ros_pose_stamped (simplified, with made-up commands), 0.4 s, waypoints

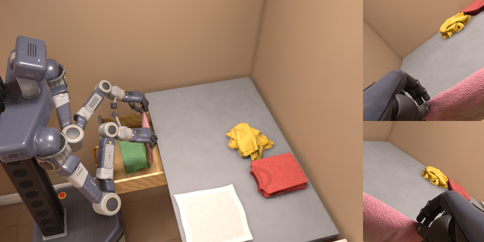R 461 -52 883, 30 10 -95, 95 -3 30, 0, tips 18 45 122, 22 60 126, 4 59 126, -13 52 122, -28 54 109. L 463 159 882, 30 -5 -95, -95 -1 -30, 0, tips 17 -45 121, 21 -61 126, 4 -59 125, -13 -53 122, -27 -55 109. Base. Camera 345 -1142 2180, 16 66 -73, 97 -24 0
right_pose: {position: {x: 0.4615, y: -0.0523, z: 0.8831}, orientation: {x: 0.704, y: 0.692, z: 0.146, w: 0.071}}
right_gripper: {position: 0.0000}
right_thumb: {thumb_x: 0.0177, thumb_y: 0.0445, thumb_z: 0.1218}
right_index: {index_x: 0.0222, index_y: 0.0604, index_z: 0.1260}
right_middle: {middle_x: 0.0040, middle_y: 0.0586, middle_z: 0.1257}
right_ring: {ring_x: -0.0127, ring_y: 0.0519, ring_z: 0.1217}
right_little: {little_x: -0.0280, little_y: 0.0544, little_z: 0.1092}
left_pose: {position: {x: 0.4630, y: 0.1587, z: 0.8820}, orientation: {x: -0.700, y: 0.697, z: -0.127, w: 0.090}}
left_gripper: {position: 0.0000}
left_thumb: {thumb_x: 0.0170, thumb_y: -0.0448, thumb_z: 0.1212}
left_index: {index_x: 0.0210, index_y: -0.0608, index_z: 0.1258}
left_middle: {middle_x: 0.0038, middle_y: -0.0588, middle_z: 0.1253}
left_ring: {ring_x: -0.0128, ring_y: -0.0530, ring_z: 0.1218}
left_little: {little_x: -0.0271, little_y: -0.0548, little_z: 0.1092}
base: {forward: 0.0000, left: 0.0000, turn_left: 0.000}

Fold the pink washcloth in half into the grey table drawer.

right_pose: {position: {x: 0.4515, y: -0.0528, z: 0.8339}, orientation: {x: 0.705, y: 0.692, z: 0.138, w: 0.064}}
right_thumb: {thumb_x: 0.0184, thumb_y: 0.0666, thumb_z: 0.1106}
right_index: {index_x: 0.0203, index_y: 0.0416, index_z: 0.1184}
right_middle: {middle_x: 0.0045, middle_y: 0.0491, middle_z: 0.1212}
right_ring: {ring_x: -0.0127, ring_y: 0.0523, ring_z: 0.1217}
right_little: {little_x: -0.0279, little_y: 0.0543, little_z: 0.1092}
left_pose: {position: {x: 0.4519, y: 0.1585, z: 0.8327}, orientation: {x: -0.701, y: 0.698, z: -0.119, w: 0.083}}
left_thumb: {thumb_x: 0.0188, thumb_y: -0.0646, thumb_z: 0.1111}
left_index: {index_x: 0.0199, index_y: -0.0426, index_z: 0.1184}
left_middle: {middle_x: 0.0042, middle_y: -0.0502, middle_z: 0.1213}
left_ring: {ring_x: -0.0127, ring_y: -0.0533, ring_z: 0.1218}
left_little: {little_x: -0.0272, little_y: -0.0552, little_z: 0.1092}
base: {forward: 0.0000, left: 0.0001, turn_left: 0.000}
